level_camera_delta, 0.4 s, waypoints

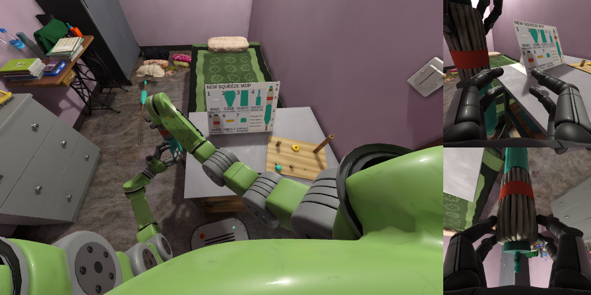R -310 587 519, -36 81 47, -78 1 -62, 63, tips 18 -40 147, 18 39 146, -18 38 146, -18 -38 147. L -255 683 402, 53 4 85, 85 0 -53, 46, tips 18 31 146, 18 -31 147, -18 -31 147, -18 31 146. Base. Camera 1599, 0 86 51, 100 0 0

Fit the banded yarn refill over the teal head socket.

R500502500500500500503t500498500i500501500m500501500r500499500 L501500501501500500501t500501500i500499500m500500500r500500500 B500500500
